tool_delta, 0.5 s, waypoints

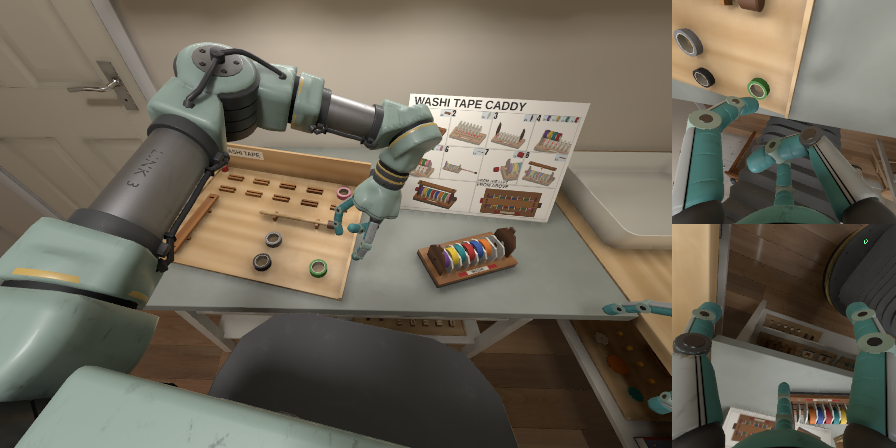R 514 445 101, 0 100 0, -98 0 20, 142, tips 0 -82 147, 71 41 147, -71 41 147. L 42 441 328, -33 93 -19, 84 38 40, 57, tips 0 -28 101, 35 -21 147, -35 -20 147. Base. Head 12 50. Camera 547, 0 76 65, 100 0 0

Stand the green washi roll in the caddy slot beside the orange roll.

R500501500500500500500 L527465583534501494499t500500501i499500500m500500500 B500500500
